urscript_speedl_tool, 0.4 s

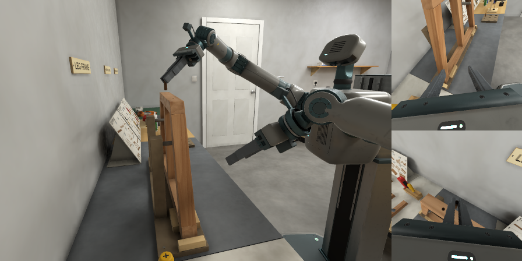R -113 17 816, -59 64 -49, -63 0 77, 10. L 125 234 573, -56 64 52, 71 5 70, 72. Base. Camera 514, 0 26 97, 100 1 0

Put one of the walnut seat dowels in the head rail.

speedl(in_tool([-0.017, -0.078, 0.013, 0.00, -0.03, 0.00]), a=5) # right
rq_move(255) # right
speedl(in_tool([0.000, 0.000, 0.000, 0.00, 0.00, 0.00]), a=5) # left
rq_move(112) # left
set_base([0.000, 0.000, 0.000])
